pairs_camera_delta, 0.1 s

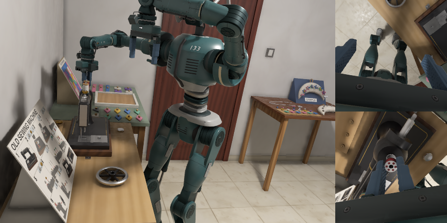R -419 -142 1454, -12 94 32, 53 -21 82, 19. L -92 -201 1046, -13 94 32, -73 -31 61, 110. Base. Camera 641, 13 -94 -32

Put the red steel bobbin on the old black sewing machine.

R: position x=-1 y=+6 z=+2 rotation rx=+0.0 ry=+0.0 rz=-0.1 grip=-10 | L: position x=+0 y=+0 z=+0 | base forward=+0 left=+0 turn_left=+0.0
